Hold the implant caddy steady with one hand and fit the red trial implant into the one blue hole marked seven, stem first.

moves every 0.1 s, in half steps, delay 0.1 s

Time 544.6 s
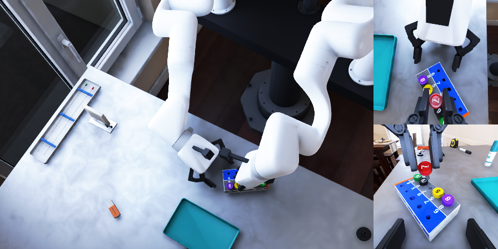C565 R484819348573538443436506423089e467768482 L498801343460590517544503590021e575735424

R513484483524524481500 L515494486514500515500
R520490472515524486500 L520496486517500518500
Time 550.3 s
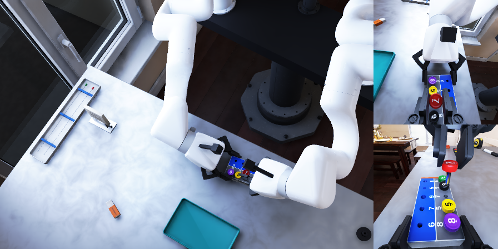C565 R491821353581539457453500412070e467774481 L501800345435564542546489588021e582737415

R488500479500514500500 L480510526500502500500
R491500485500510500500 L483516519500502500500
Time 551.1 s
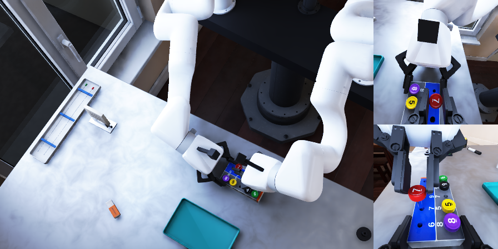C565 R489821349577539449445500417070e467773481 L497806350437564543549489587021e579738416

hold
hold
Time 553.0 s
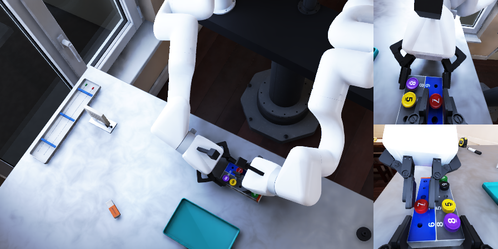C565 R489821349577539449445500417070e467773480 L497814350436564543549489587021e578740415

L500502500500500500512
hold
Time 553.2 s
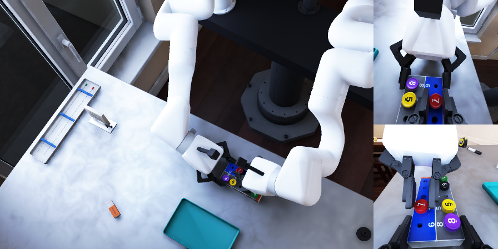C565 R489821349577539449445500417070e467773480 L497814350436564543549489587023e578740415

hold
L500502500
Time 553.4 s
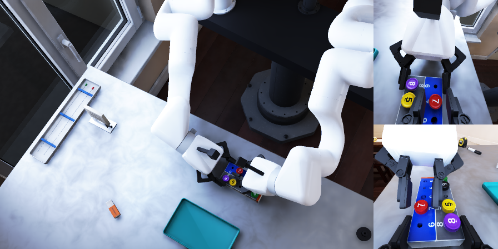C565 R489821349576539449445500417070e467773480 L497814350436564543549490587033e578740415

R500500500
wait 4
R500500500499500498519 L502496499
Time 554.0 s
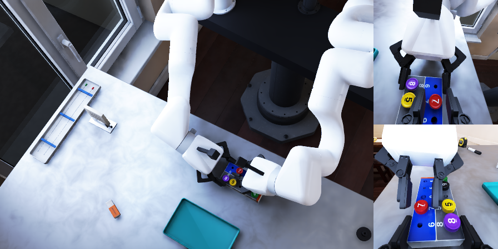C565 R489821349576539449445500417070e467773480 L497814350436564543549490587033e578739415

R498500501 L502488499
R493498504 L503474498
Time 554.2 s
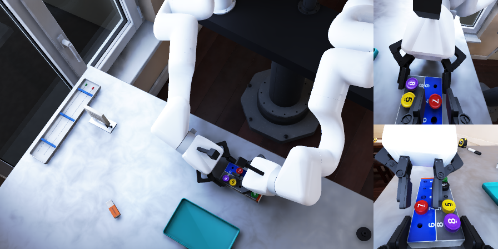C565 R489821349577539449445500417085e467773481 L497813350437564543549489587033e578739415

R486492511 L505462497
R472478519 L513452495
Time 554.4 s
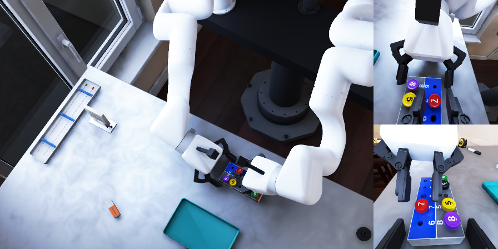C565 R487820350577539449445500417089e466772481 L498809350436564543549489587033e579738415

R459468529e487452517 L519444496
R455456541 L527440498
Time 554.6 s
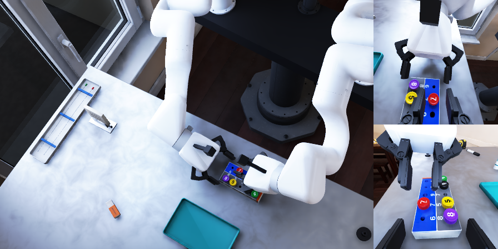C565 R483817353577539449444500417089e465767483 L500804349436564543548490587033e581736416

R464444549 L533446501
R473442549 L533456501
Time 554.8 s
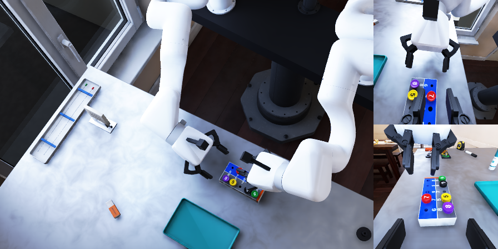C565 R480812357577538449444500417089e463758486 L503798349436564543549490587033e583734417

R478450541 L527466498
R490468529503498501500 L517478501
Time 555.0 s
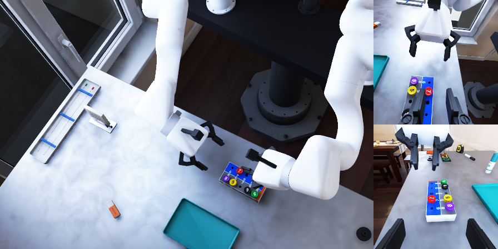C565 R477806362576538448444500417089e463752490 L506794349436564543548490587033e585732418

R495476519 L514486501
R496486509
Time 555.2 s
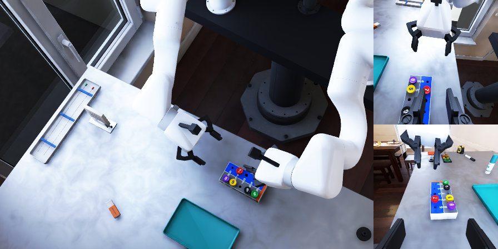C565 R477804364577539449445500417089e463749492 L507793349436564543548490587033e586731419

hold
hold
